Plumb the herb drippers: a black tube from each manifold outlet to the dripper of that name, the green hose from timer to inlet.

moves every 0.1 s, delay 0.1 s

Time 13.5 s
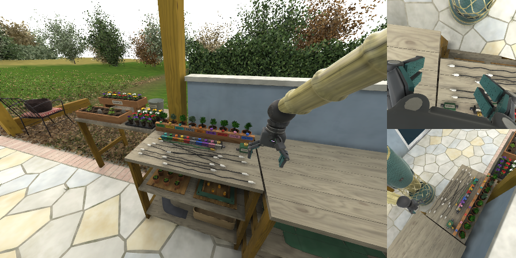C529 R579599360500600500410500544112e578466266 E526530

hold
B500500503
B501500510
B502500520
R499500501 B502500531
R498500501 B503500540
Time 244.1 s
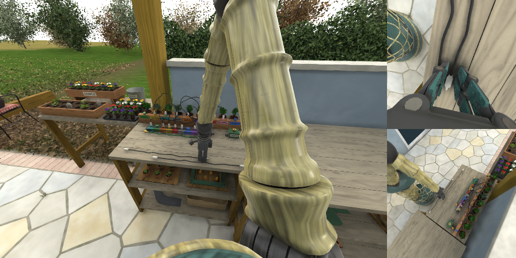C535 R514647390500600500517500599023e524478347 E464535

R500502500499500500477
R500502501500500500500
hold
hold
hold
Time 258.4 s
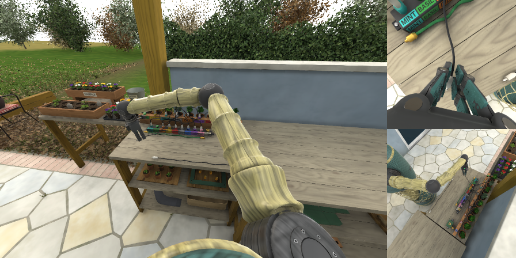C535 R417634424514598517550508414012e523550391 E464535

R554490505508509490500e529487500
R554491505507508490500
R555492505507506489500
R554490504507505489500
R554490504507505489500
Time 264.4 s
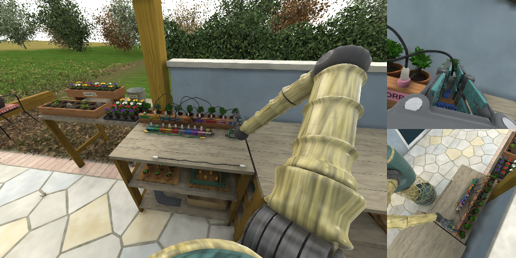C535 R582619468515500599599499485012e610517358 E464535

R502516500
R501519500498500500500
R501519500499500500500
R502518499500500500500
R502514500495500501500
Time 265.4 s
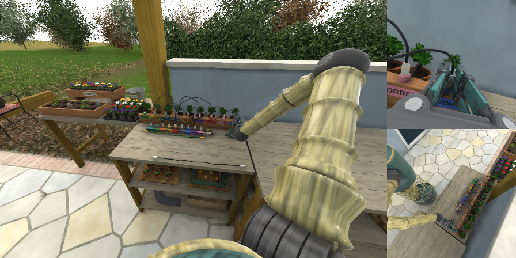C535 R582621467514501599599500486012e610518358 E464535

hold
hold
R501497500500501499513
hold
hold
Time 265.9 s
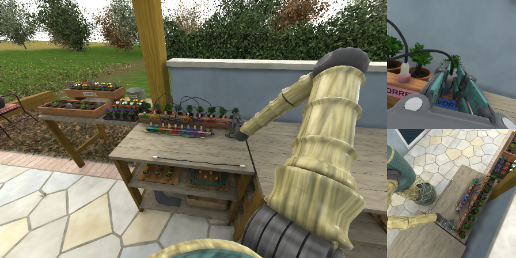C535 R582620467514500599599500486025e610518358 E464535

hold
R498499496
R496498476
R492496455
R492494445
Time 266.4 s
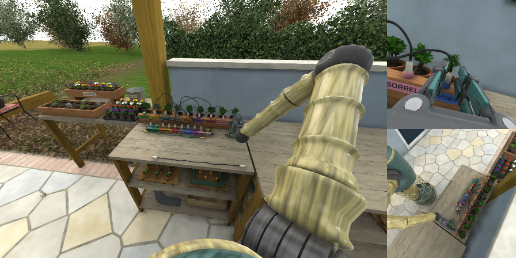C535 R581620460515501599599500485025e610516356 E464535

R491494444500499501531e500482487
R490493445496497505500e499474480
R487492447491495510500e497466473
R476494454489495512500e480462481
R463499464487495512500e476468488
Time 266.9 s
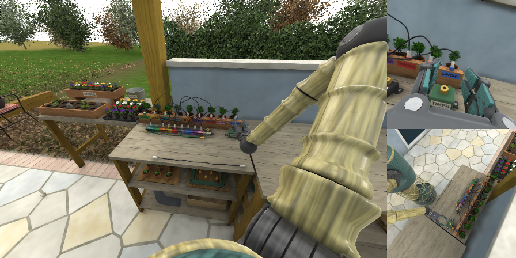C535 R575617431508510599599509491056e609502346 E464535

R452505477485496511500e485479490
R449507484485497510500e489487494
R447507485485498509500e485489499
R445507485484499509500e480488502
R445506485483501508500e473486504
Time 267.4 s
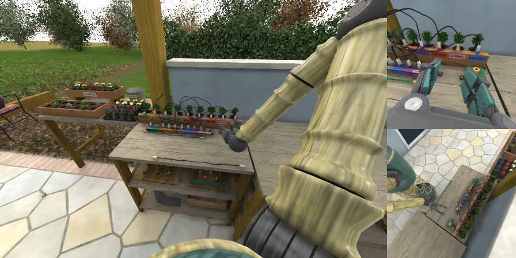C535 R548619419499537593596526491056e599491343 E464535

R446506485483503507500e465484505
R448507485484505507500e457484506
R449507486484507506500e451483506
R451506486484508506500e447482504
R453505487485510506500e445483501
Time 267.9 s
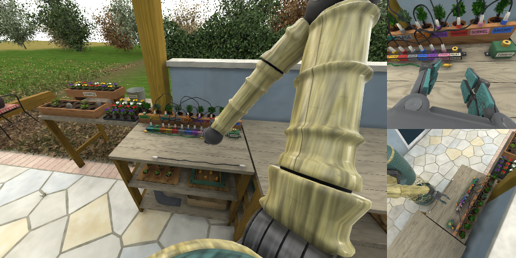C535 R520623411501563577590533472056e578483346 E464535

R456505488486511505500e446486498
R459505488486512505500e448488496
R461505489487513505500
R463505489488514505500
R465504490489514505500
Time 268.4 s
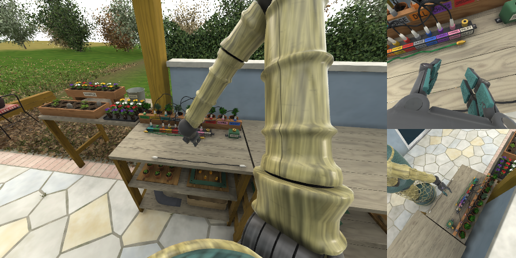C535 R494627404511582556575530441056e543476346 E464535

R467503491490514505500
R474503492491512504500
R481503494493509503500
R485502496495508503500
R486502496495508503500
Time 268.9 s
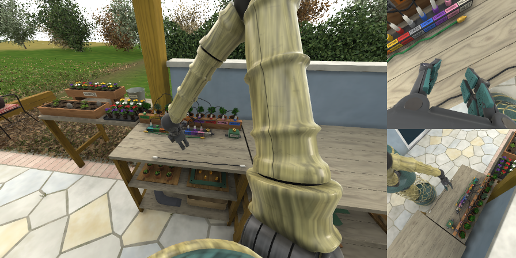C535 R481628401515590541559525423056e535477348 E464535

R484501495496507503500
R485502495496507503500
R485502496496508503500
R485502496495508503500
R485501495495508503500
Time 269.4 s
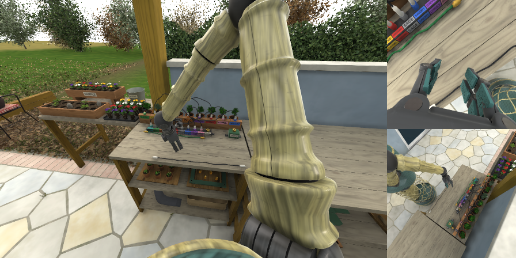C535 R473629398515594531545521414056e534481352 E464535

R486501496496508503500
R485502496496508503500
R485502496496508503500
R486502495496508503500
R487502496497508503500
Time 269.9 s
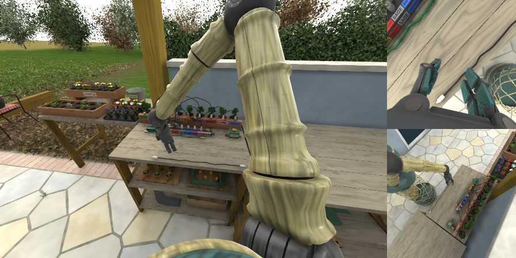C535 R464630396514597520528516405056e532486357 E464535

R486502496497508503500
R486502496496508503500
R488502496496508503500e491502500
R489503496497508503500e484496494
R488502496497508504500e482495492
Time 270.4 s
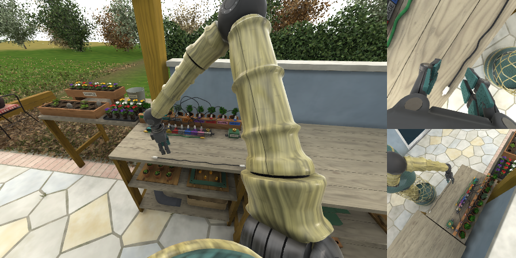C535 R457632394511599512514511402056e529488358 E464535

R488503496497508504500e484496494
R490503497497508503500e490501499
R492504498497508503500e498504503
R495502499e501503503
R498500499499501501500e501501501
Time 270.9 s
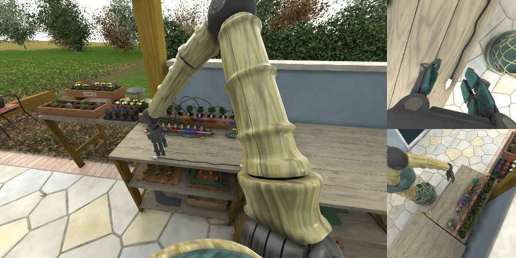C535 R452633393506600506499506400056e522487357 E464535

Re501500501
hold
R500501500500501500500
R496502499499504501500
R491503497498507503500
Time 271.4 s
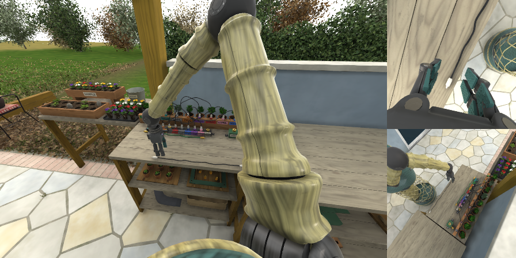C535 R451634392505600504496505400056e522488358 E464535

R485508495497508504500
R481510494497509504500
R486507497498506503500
R495502499
hold
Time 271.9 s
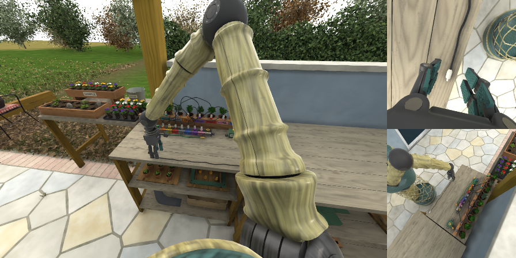C535 R444637391500600500484500401056e520491360 E464535

hold
hold
hold
R500499499
R499499499
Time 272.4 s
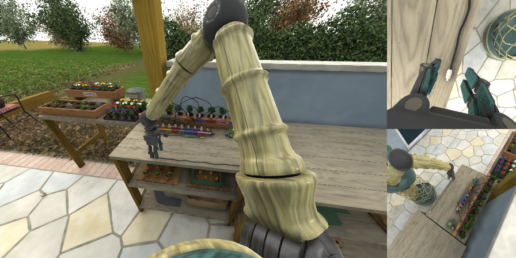C535 R444637391500600500484500401056e520491360 E464535

hold
hold
hold
R499515501500499500467
R498529502500498500500e480514507
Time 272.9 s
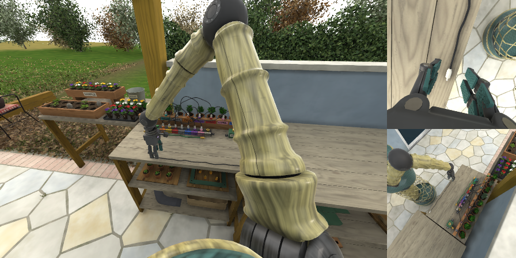C535 R444638391500600500484500401056e520491360 E464535

R498528502e478510502
R500516500e483504498
R501506499
hold
hold
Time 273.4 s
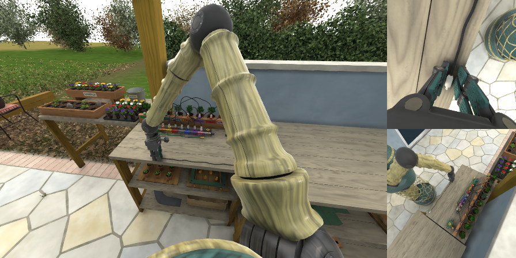C535 R444647391500600500486500401023e511495362 E464535

R500502500500500500490
R500502500500500500490
R500502500500500500481
hold
hold
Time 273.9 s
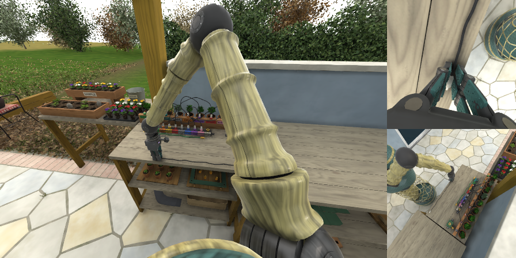C535 R444647391500600500486500401012e511495362 E464535

hold
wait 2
R499485501502497497500
R498470504504495494500
R493466508507492491500
R489472514509490489500
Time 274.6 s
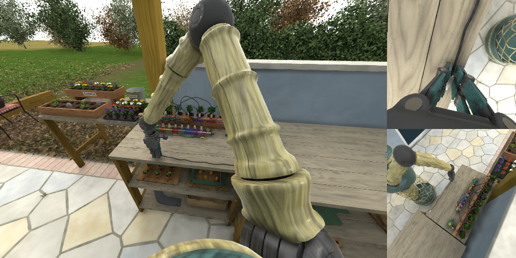C535 R443641392504600503490503401012e510491357 E464535

R484481522509490487500
R481487526509490487500
R479489527510489488500
R479488528510489488500
R479489527510489488500
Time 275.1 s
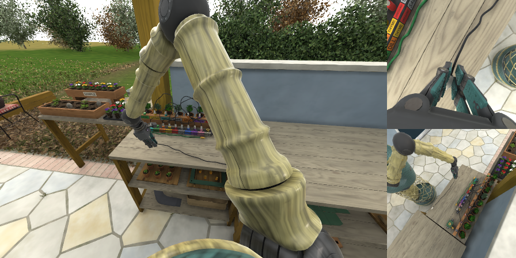C535 R434630405525594524514521403012e488491346 E464535

R479490528510489488500
R479489528510489488500
R479489528510489488500
R479489528510488488500
R479489528510488487500
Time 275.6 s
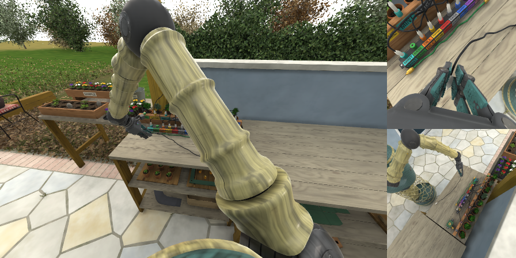C535 R422624421539580546539531413012e470498340 E464535

R479489528510489488500
R478489527510489488500
R479489528510489488500
R479489528510488488500
R479489528510488488500e483521500
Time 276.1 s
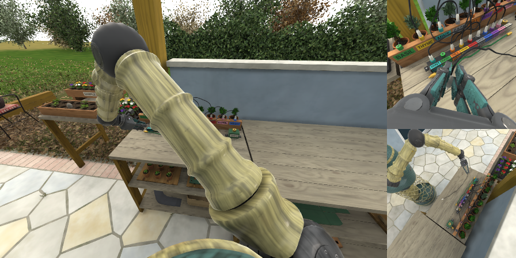C535 R411617437543560567563532430012e455509336 E464535

R479489528510489488500e488522506
R479489528510489488500e492522511
R478489528510488488500e493522510
R479489528510488488500e496522512
R480490528510488488500e495522511
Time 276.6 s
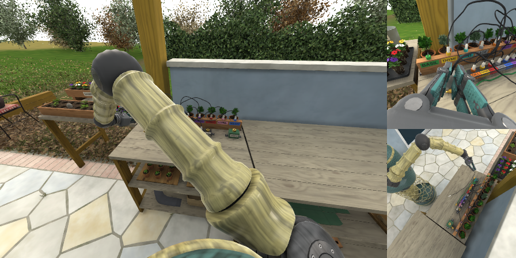C535 R400612451540540583581526448012e452519340 E464535

R482491531510488488500e492522506
R485492531510488488500e495522509
R490495532510488488500e501521515
R496497533510488488500e500520513
R500499534510488488500
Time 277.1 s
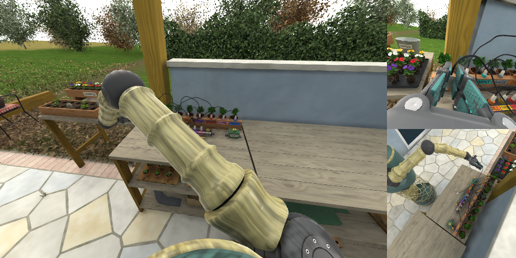C535 R391607467528516595595513470012e450531346 E464535

R502501534509489488500
R505502539505493492500
R508503542502497497500
R507503532
R504502516
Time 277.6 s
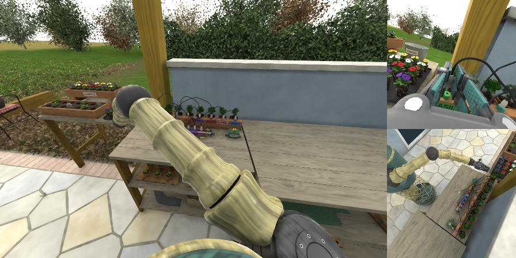C535 R393607489515500599599500485012e452546355 E464535

R501499505
hold
hold
hold
R500500499
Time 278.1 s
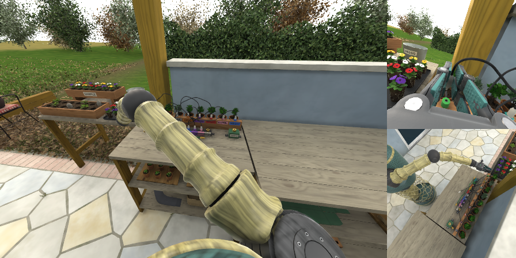C535 R393607492514500599599500486012e453547356 E464535

R500500499
hold
R500500499
R500500499
hold
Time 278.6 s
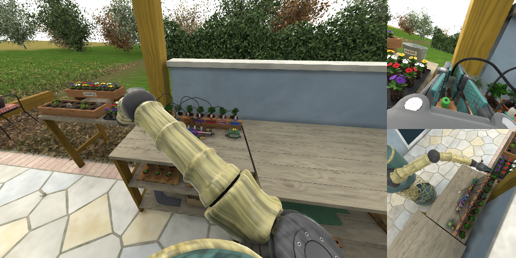C535 R393607492514500599599500486012e453547356 E464535

hold
hold
hold
hold
hold
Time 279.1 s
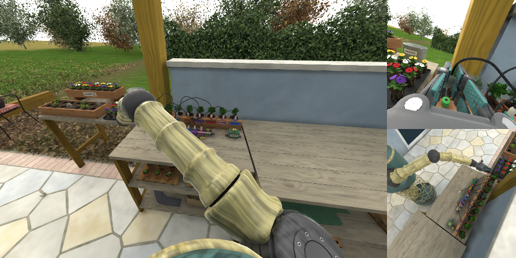C535 R393607492514500599599500486012e453547356 E464535

hold
R504515498
R508529498
R506526502
R503512506
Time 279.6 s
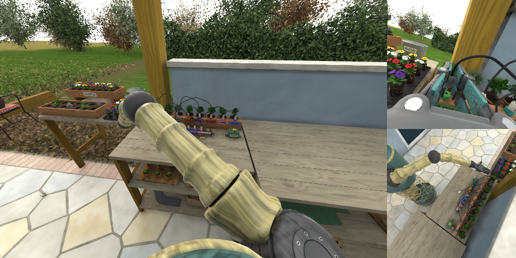C535 R395615491514500599599500486012e452551357 E464535

R503505505
R503503504
R500503504
R498504503
R499508500
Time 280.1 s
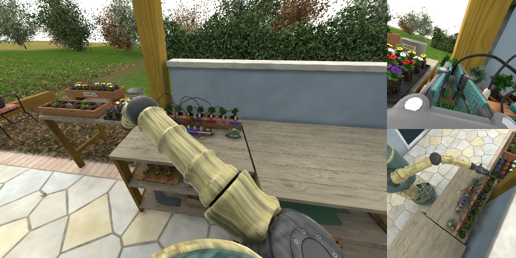C535 R396617494514500599599500486012e453554359 E464535

R500512500
R500517500499500500500e497510499
R500520500498500500500
R500521499499500500500
R500520499500500499500
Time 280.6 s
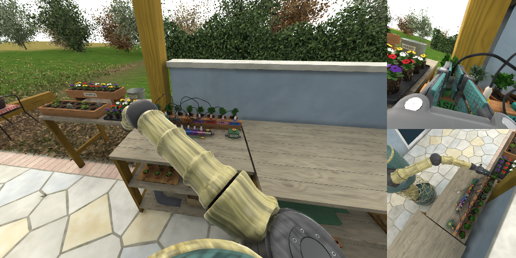C535 R395619495515498599599500485012e452558360 E464535

R500519501495500500500
R500517503489500501500
R500511502492499500500
R500505500499499499500
R499503499501500499500
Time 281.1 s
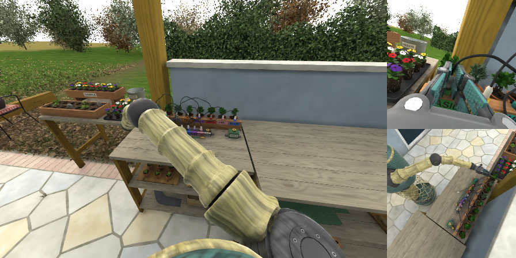C535 R395619495514501599599500486012e452556360 E464535

hold
hold
R500510500
R500517500
R500518499501500500500
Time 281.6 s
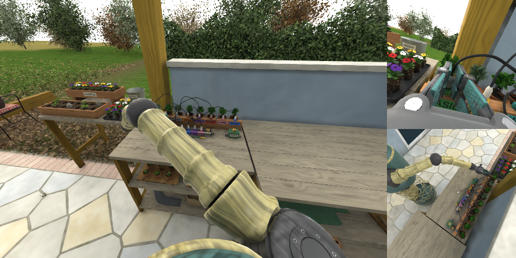C535 R395619494514498599599500486012e452558360 E464535

R500518499501500499500
R500517501494500500500
R500515503488500501500
R500515502492500501500
R500515500499499500500
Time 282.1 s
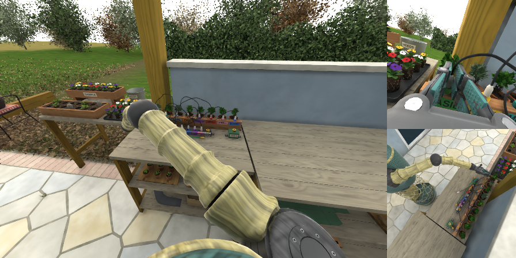C535 R395620495515501599599500485012e453557360 E464535

R499515499500499499500
hold
hold
R500506500498500500500
R500499500499500500500
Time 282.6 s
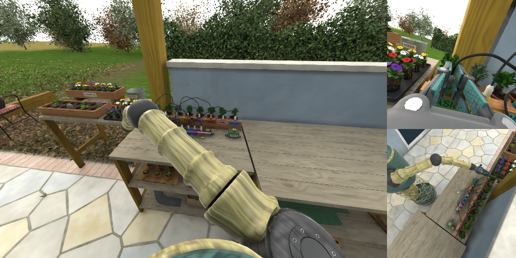C535 R395620495514499599599500486012e452557360 E464535

R500498500
hold
hold
R500497500500500500513
hold
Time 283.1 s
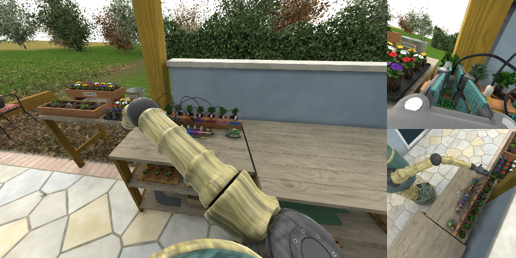C535 R396620494514500599599500486012e453555359 E464535

hold
hold
R498501487e492492491
R495499465
R492495449501500500531
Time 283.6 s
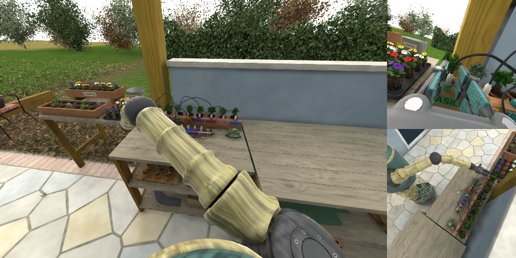C535 R395620490514500599599500486025e452554357 E464535

R491493444e495465482
R492495447496501498500e502463486
R494494452489502496500e505459484
R500494454484501494500e509455484
R512495458482501494500e517452488
